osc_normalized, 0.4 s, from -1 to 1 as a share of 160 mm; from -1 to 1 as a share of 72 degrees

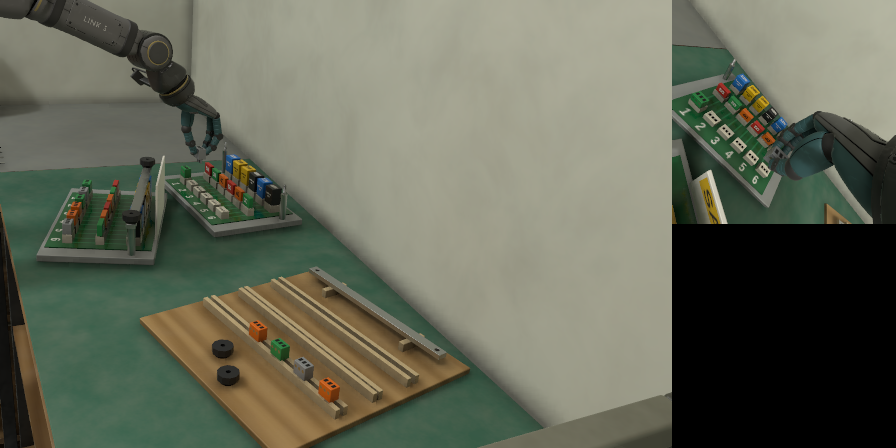R 612 102 147, 0 0 -100, 99 13 0, 10, tips 12 28 104, 20 51 106, 5 51 105. Base. Camera 196 -1181 590, 45 80 -39, 89 -45 11

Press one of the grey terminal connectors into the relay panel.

[0.106, 0.496, -0.178, 0.001, 0.002, -0.016, 1.00, 0.000, 0.000, 0.000, 0.000, 0.000, 0.000, 0.000, 0.000, 0.000, 0.000, 0.000, 0.000]
